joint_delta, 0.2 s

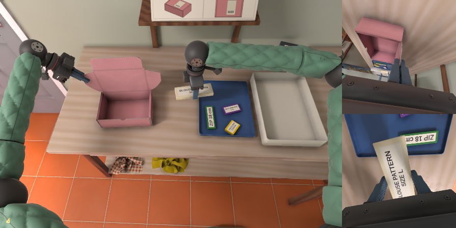R joints 103 37 -92 104 101 -93 -12, 751 -96 121, 0 0 -100, -98 20 0, 57. L joints 96 43 -85 62 130 -96 -82, 936 324 167, -20 -62 -76, 95 -30 0, 2. Torso joints 452. Base. Camera 245 154 856, 50 -14 -86, -33 -94 -3

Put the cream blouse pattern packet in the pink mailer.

R501453500488505506554498 L500500500501499501500498 B500500500
